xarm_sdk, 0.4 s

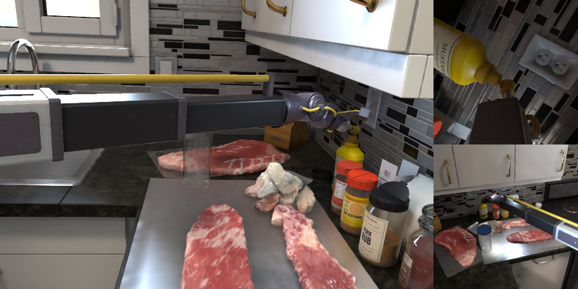R 1074 -307 184, 86 -32 -39, 50 43 75, 40. Camera 124 -643 439, 72 62 -31, 66 -75 4
arm.set_servo_cartesian([1073.6, -307.4, 183.8, 117.8, 32.2, 85.3])
arm.set_gripper_position(850)

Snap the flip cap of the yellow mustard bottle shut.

arm.set_servo_cartesian([1074.2, -306.8, 179.1, 118.5, 31.7, 85.7])
